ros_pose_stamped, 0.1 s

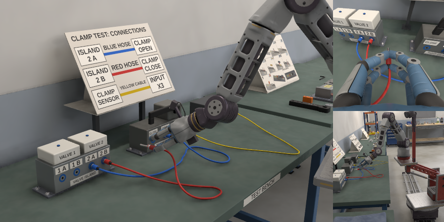R 834 345 110, 83 7 -55, 8 -100 -1, 0, tips 18 -4 145, 18 5 146, -18 9 147, -18 -9 147. Base. Camera 185 1427 620, 47 -83 -31, -87 -49 1
pose: {position: {x: 0.8337, y: 0.3445, z: 0.1102}, orientation: {x: -0.881, y: -0.034, z: -0.472, w: 0.021}}
gripper: {position: 0.0000}
thumb: {thumb_x: 0.0184, thumb_y: -0.0035, thumb_z: 0.1451}
index: {index_x: 0.0184, index_y: 0.0052, index_z: 0.1457}
middle: {middle_x: -0.0184, middle_y: 0.0089, middle_z: 0.1469}
ring: {ring_x: -0.0184, ring_y: -0.0091, ring_z: 0.1467}
base: {forward: 0.0000, left: 0.0000, turn_left: 0.000}

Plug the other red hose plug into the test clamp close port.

pose: {position: {x: 0.8167, y: 0.2810, z: 0.1062}, orientation: {x: -0.882, y: 0.012, z: -0.472, w: -0.002}}
thumb: {thumb_x: 0.0184, thumb_y: 0.0296, thumb_z: 0.1201}
index: {index_x: 0.0184, index_y: -0.0405, index_z: 0.1052}
middle: {middle_x: -0.0184, middle_y: -0.0399, middle_z: 0.1043}
ring: {ring_x: -0.0184, ring_y: 0.0400, ring_z: 0.1050}
